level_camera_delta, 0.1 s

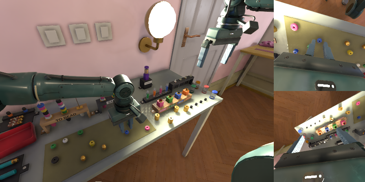R 303 176 436, 0 100 0, -96 0 -30, 110. L -44 405 293, 1 100 1, -86 1 -51, 27. Base. Camera 1208, 0 59 81, 100 0 0

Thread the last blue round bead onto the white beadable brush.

L500504500 B500500500
